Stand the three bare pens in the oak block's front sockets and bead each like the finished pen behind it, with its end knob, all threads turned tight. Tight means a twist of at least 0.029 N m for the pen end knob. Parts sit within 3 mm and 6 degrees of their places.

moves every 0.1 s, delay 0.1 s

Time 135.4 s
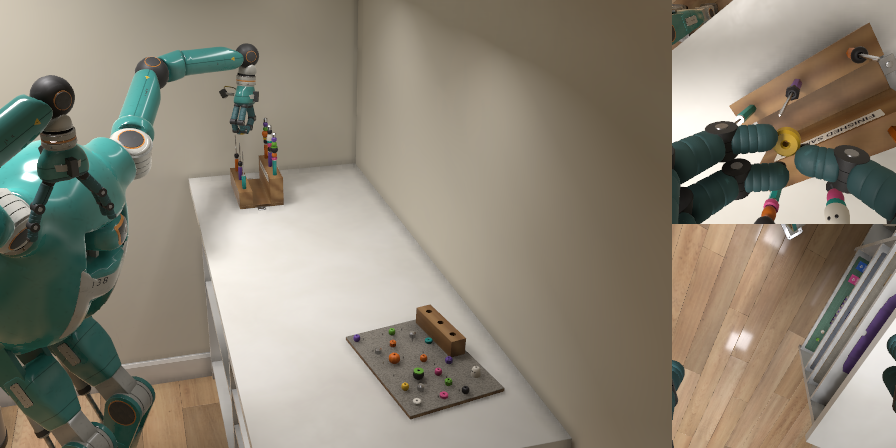C525 R378649567500600500571500571126t500425646i512574647m488574647e332628521 L427692813493598483534519592006t500515629i512488632m488496629e370636780

L480505522501504500500
L486503515
L493502507
L498500502
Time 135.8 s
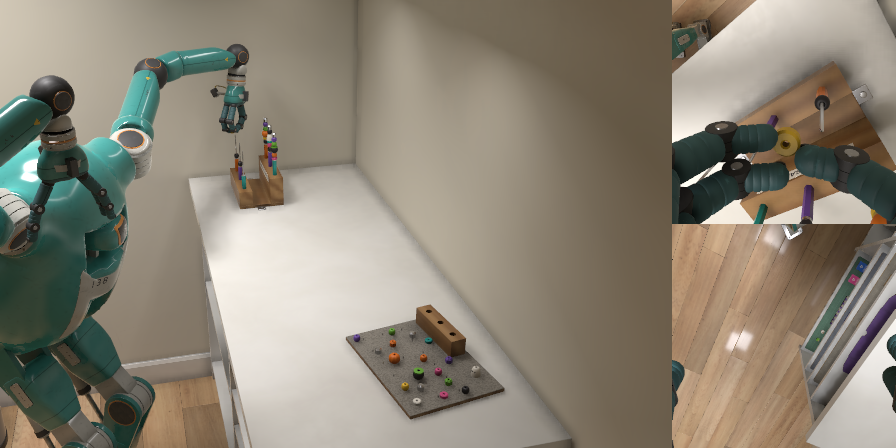C525 R378649567500600500571500571126t500425646i512574647m488574647e332628521 L419694822492598484538518591006t500515629i512488632m488496629e369637780

hold
hold
L503501504501500501500i500505498
L505502509503501501500
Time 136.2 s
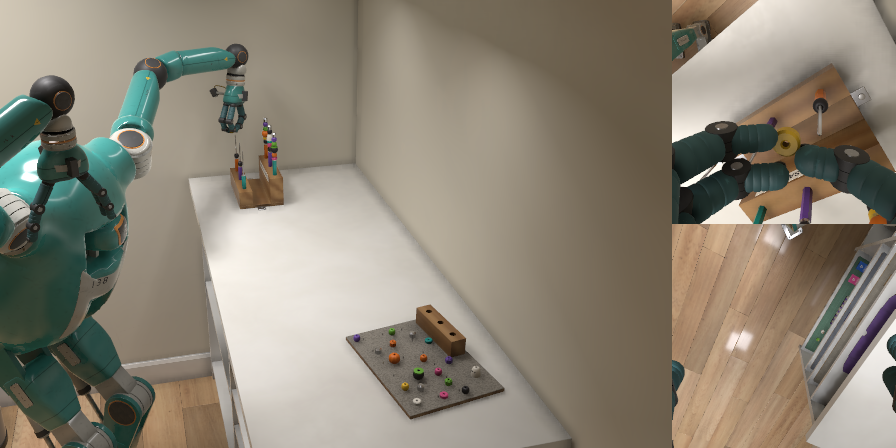C525 R378649567500600500571500571126t500425646i512574647m488574647e332628521 L419694822492598484538518591006t500515629i512488632m488496629e369637780

L506503510503501501500
L505503508502500501500
L502504504
L500505501
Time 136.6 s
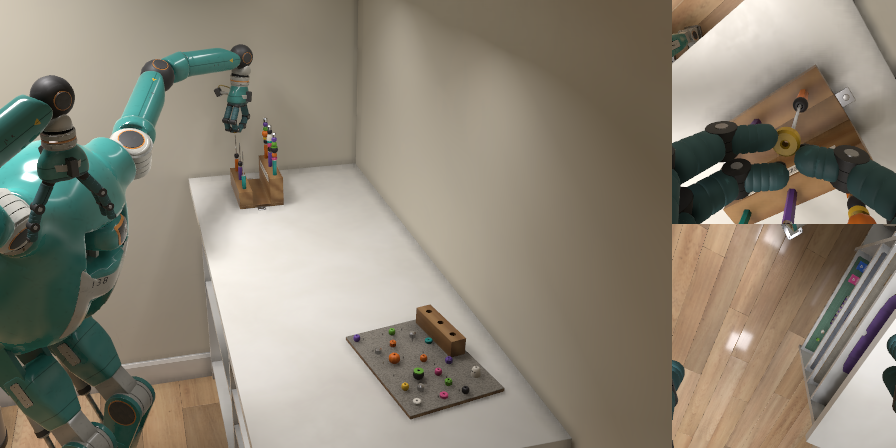C525 R378649567500600500571500571126t500425646i512574647m488574647e332628521 L421695826490599487538515591006t500515629i512488632m488496629e374638780

L500506500
L500507500
L501507500
L501505500
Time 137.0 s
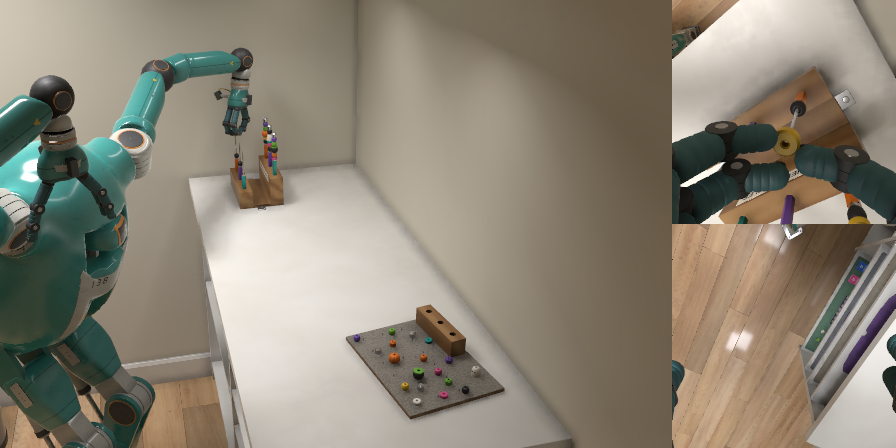C525 R378649567500600500571500571126t500425646i512574647m488574647e332628521 L421698826490599487538515591006t500515629i512488632m488496629e374638781

L500503500
hold
hold
hold
L500509500
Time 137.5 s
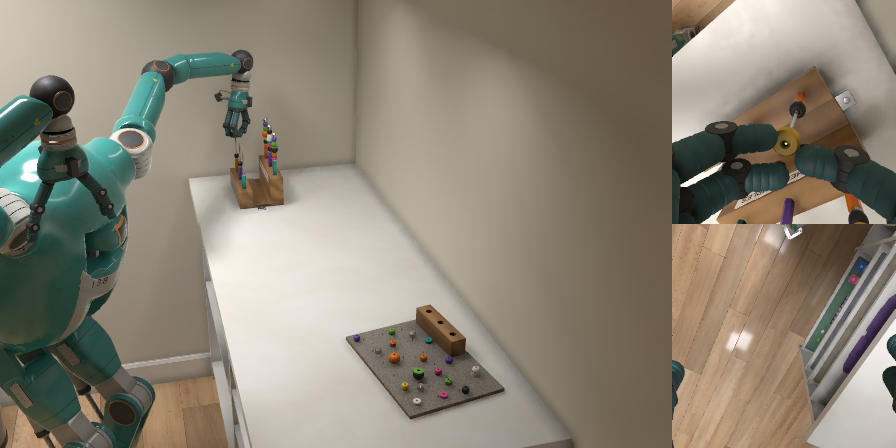C525 R378649567500600500571500571126t500425646i512574647m488574647e332628521 L421699826490599487538515591006t500515629i512488632m488496629e374639781

L500518500e498506502
L500523500e499508503
L500525501
L500522501
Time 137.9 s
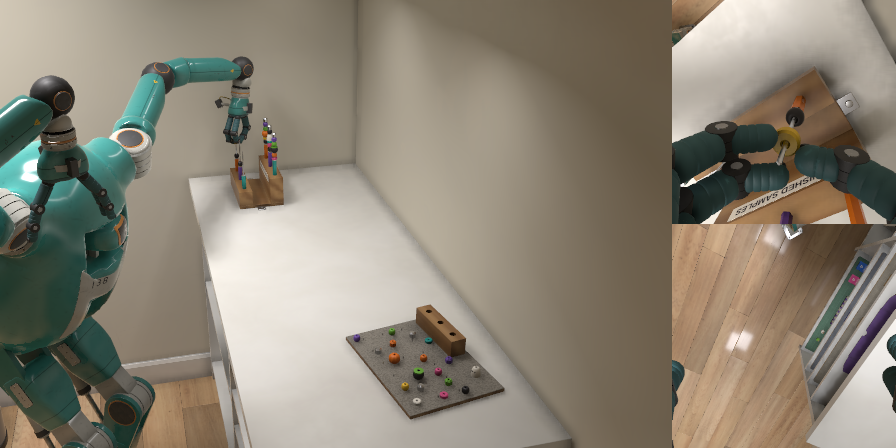C525 R378649567500600500571500571126t500425646i512574647m488574647e332628521 L421706826490599487538516591006t500515629i512488632m488496629e373641781

L501516500
L500509500
L500503500501500500500
hold
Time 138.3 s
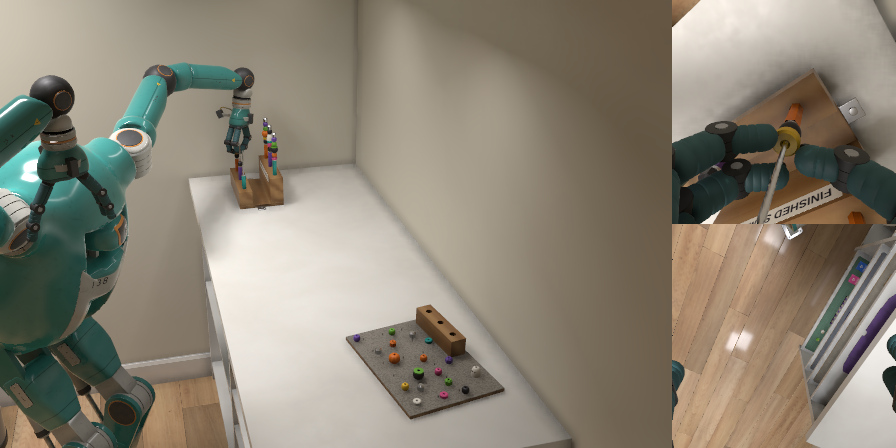C525 R378649567500600500571500571126t500425646i512574647m488574647e332628521 L421713826490599487538516591006t500515629i512488632m488496629e374642782

hold
hold
hold
hold
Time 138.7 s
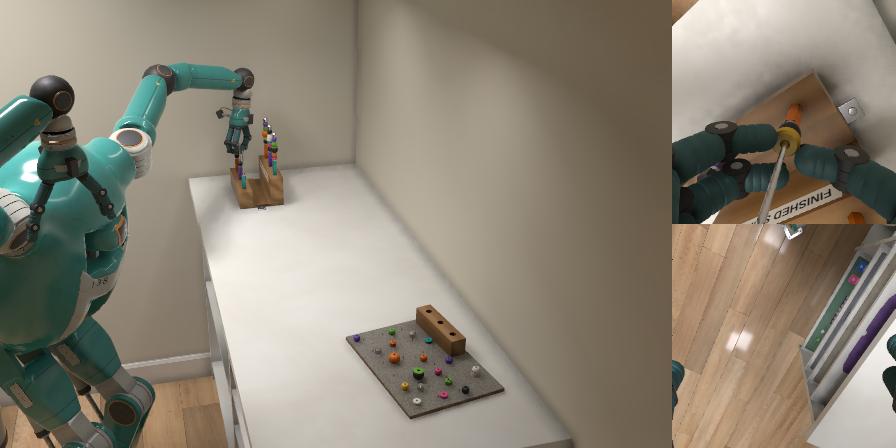C525 R378649567500600500571500571126t500425646i512574647m488574647e332628521 L421713826490599488539515591006t500515629i512488632m488496629e374642782

hold
hold
hold
hold
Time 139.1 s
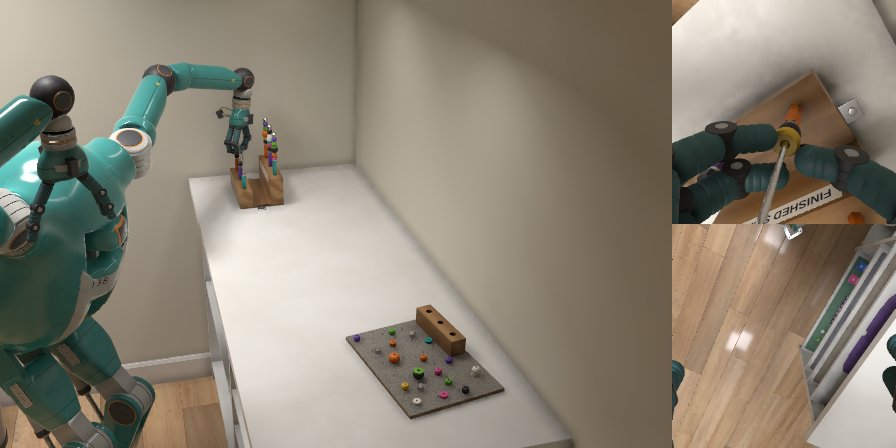C525 R378649567500600500571500571126t500425646i512574647m488574647e332628521 L421713826490599488538515591006t500515629i512488632m488496629e374642782

hold
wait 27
Lt500497498i500503498
Lt500499500i500501500
Lt500501500i500499500m500499500
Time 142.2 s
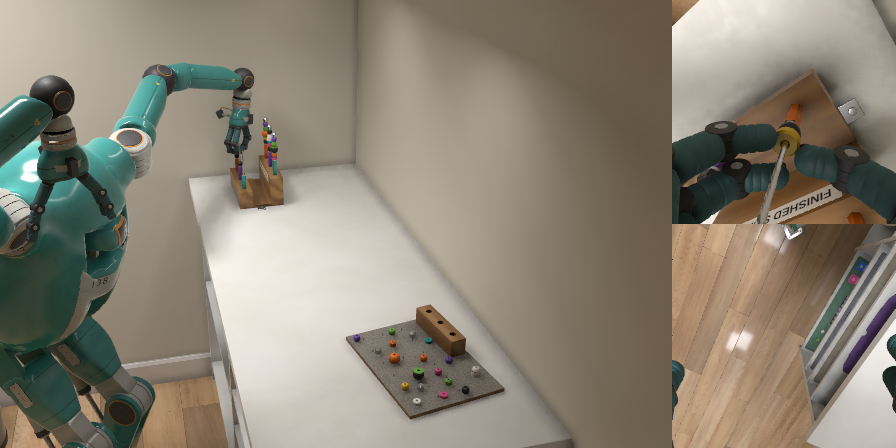C525 R378649567500600500571500571126t500425646i512574647m488574647e332628521 L421713826490599488538515591006t500515629i512488632m488496629e374642782

Lt500503500i500498500m500497500
Lt500504500i500496500m500496500
Lt500505500i500494500m500494500
Lt500505500i500493499m500488501
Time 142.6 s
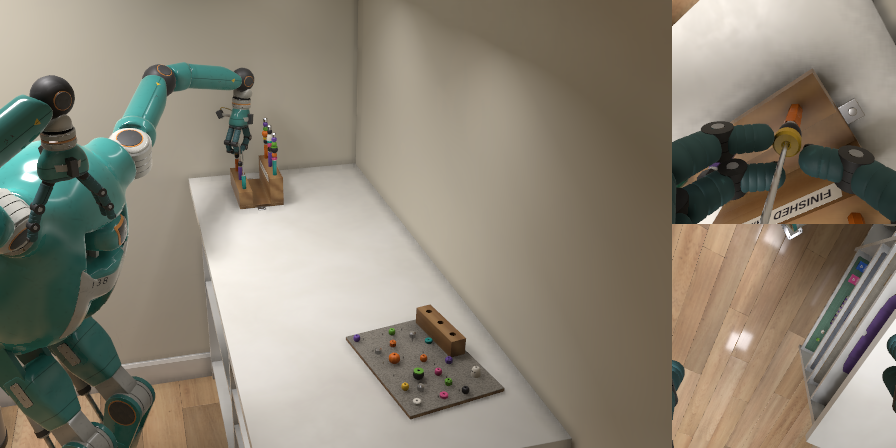C525 R378649567500600500571500571126t500425646i512574647m488574647e332628521 L421713826490599488538515591012t500518629i512485632m488493629e374642782

Lt500502500i500496499
Lm500492501
Li500500499m500496501
hold
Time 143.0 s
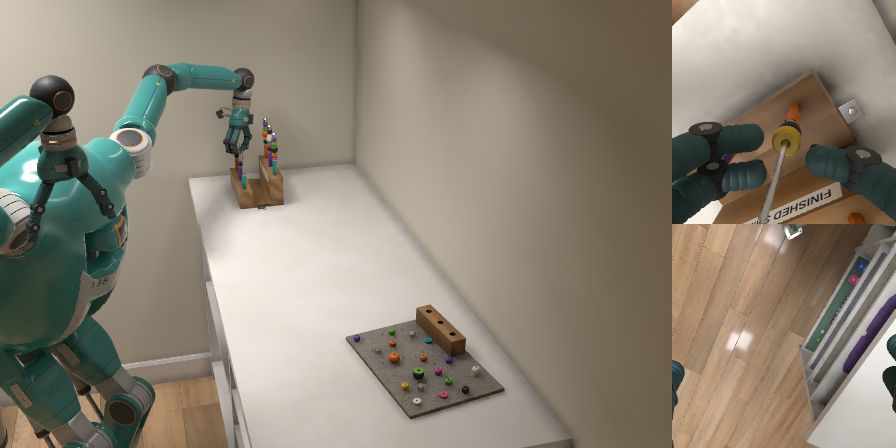C525 R378649567500600500571500571126t500425646i512574647m488574647e332628521 L421713826490599488538515591022t500521629i512481631m488482630e374642782

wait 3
L500497500t500504500i500496500m500496500
L499488500502500499500
L499477500504500497500t500503500
L499466499506500495500m500498500
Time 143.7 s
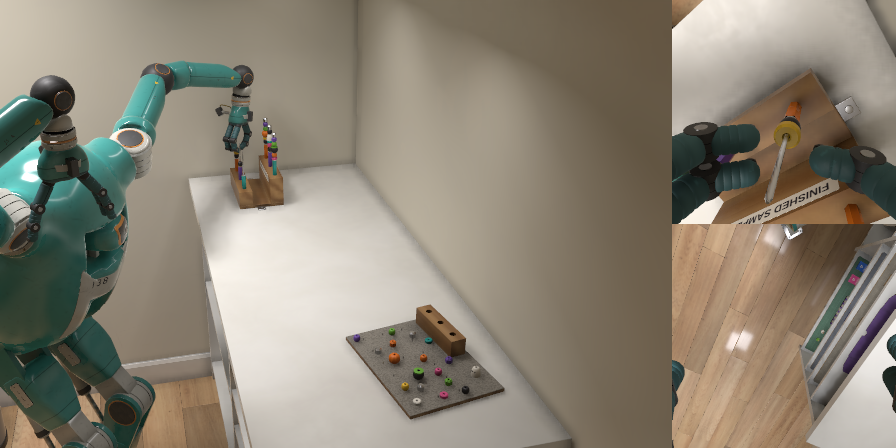C525 R378649567500600500571500571126t500425646i512574647m488574647e332628521 L421710826491599490539513591029t500524629i512478631m488478630e373641781

L500459496507500494500e476488495
L505461483505502495500e477488494
L510468470504503497500e481488493
L514478461502505499500
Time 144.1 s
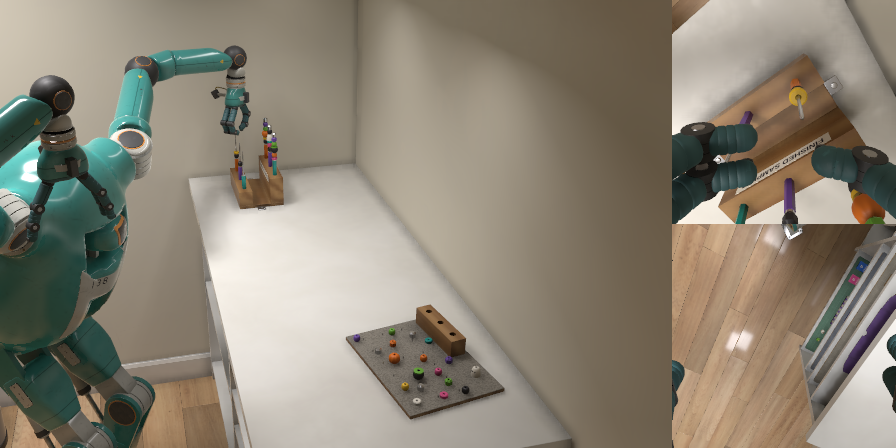C525 R378649567500600500571500571126t500425646i512574647m488574647e332628521 L423693821499600499541501591030t500524629i512477631m488477630e363635779

L517486455500506499500
L517489453499506500500
L517489453499506500500
L517491452499505500500e504498500
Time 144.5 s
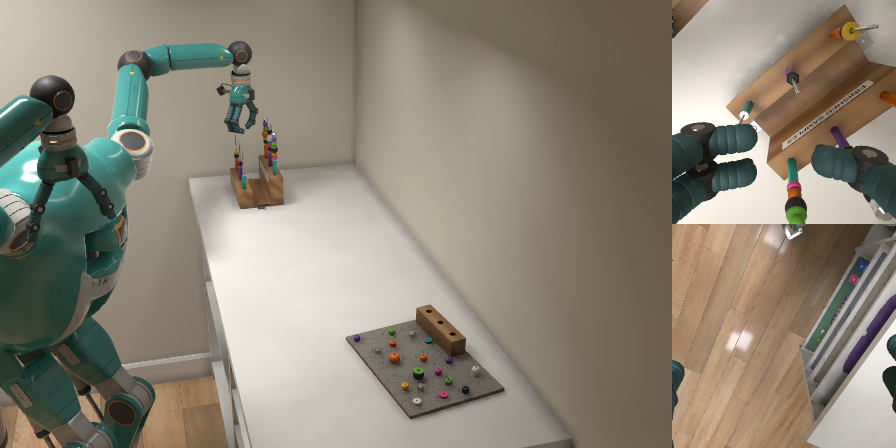C525 R378649567500600500571500571126t500425646i512574647m488574647e332628521 L430687802500600501549500587030t500524629i512477631m488477630e360631776

L518494451499506500500e507501502
L518499452500506500500e511500501
L517503452500506500500e514500501
L517506451499506500500e516502502
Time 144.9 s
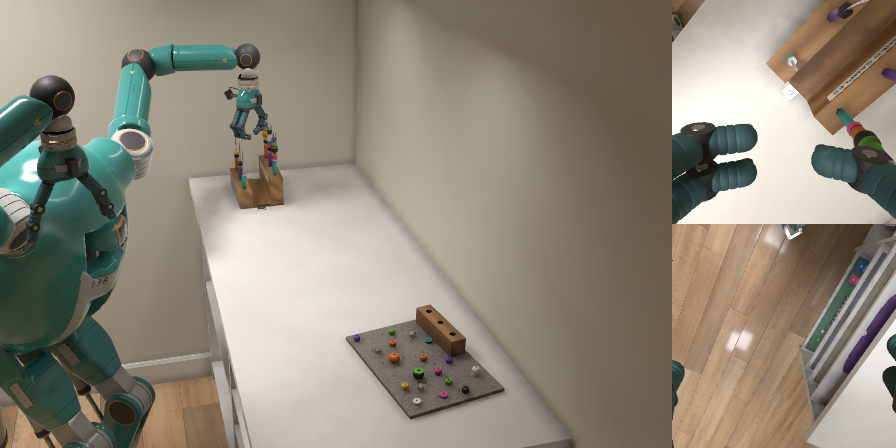C525 R378649567500600500571500571126t500425646i512574647m488574647e332628521 L437685781500600501556499583030t500524629i512477631m488477630e362630776

L517509451499506500500e520503502
L516511452499506500500e523504502
L516511452499506500500e527506502
L517510452499505500500e531508501
